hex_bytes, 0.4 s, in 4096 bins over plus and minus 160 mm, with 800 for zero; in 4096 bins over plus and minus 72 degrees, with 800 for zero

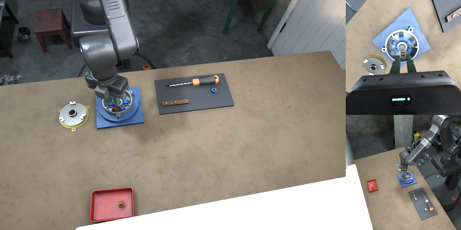R -156 663 403, 0 100 0, 94 0 -34, 17. Base. Camera 750, 5 88 47, 100 -6 0

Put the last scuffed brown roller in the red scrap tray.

7AF80086E800800800D94800800800
